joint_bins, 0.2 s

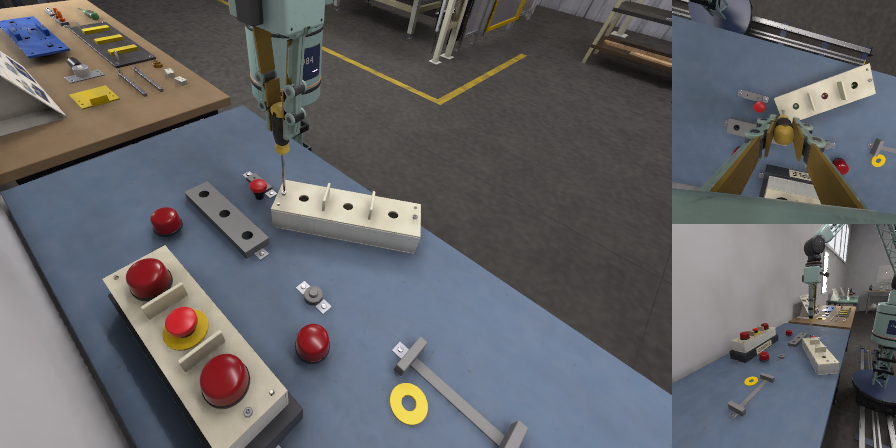R joints 42 40 93 0 48 43, 650 -548 242, 0 0 -100, 100 10 0, 31. Torso joints 226. Base. Camera 1085 -895 569, -43 53 -74, 72 69 8

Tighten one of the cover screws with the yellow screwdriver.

128 128 129 128 128 65 30 128 128 128 128
